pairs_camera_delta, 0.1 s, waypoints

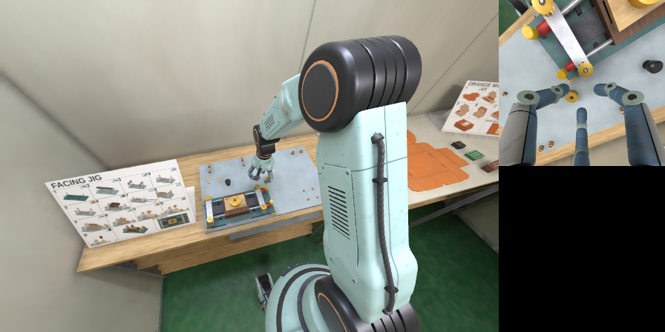R 54 47 753, -1 61 79, -67 -59 45, 43, tips 0 -30 147, 26 15 146, -25 14 146. Base. Camera 734, 0 -61 -79

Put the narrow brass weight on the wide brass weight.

position x=+26 y=-2 z=+39 rotation rx=+0.3 ry=+0.2 rz=-0.1 grip=+1 thumb thumb_x=+0 thumb_y=+0 thumb_z=+0 index index_x=+0 index_y=+0 index_z=+0 middle middle_x=-1 middle_y=+0 middle_z=+0 | base forward=+0 left=+0 turn_left=+0.0
